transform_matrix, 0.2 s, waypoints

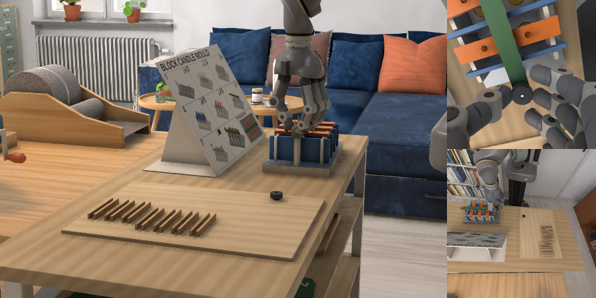R 502 -87 905, 0 0 -100, -98 20 0, 23, tips 0 -23 176, 30 18 177, 0 23 178, -30 15 177. Camera -26 1428 1264, 41 -87 -26, -90 -43 -1
matrix: -0.204 -0.979 0.002 0.502 -0.979 0.204 -0.003 -0.087 0.002 -0.002 -1.000 0.905; gripper: 0.023; thumb: 0.000 -0.023 0.176; index: 0.030 0.018 0.177; middle: 0.000 0.023 0.178; ring: -0.030 0.015 0.177

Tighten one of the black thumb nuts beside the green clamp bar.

matrix: -0.202 -0.979 0.001 0.501 -0.979 0.202 -0.002 -0.087 0.002 -0.001 -1.000 0.905; gripper: 0.027; thumb: 0.000 -0.026 0.176; index: 0.030 0.021 0.177; middle: 0.000 0.026 0.178; ring: -0.030 0.018 0.177
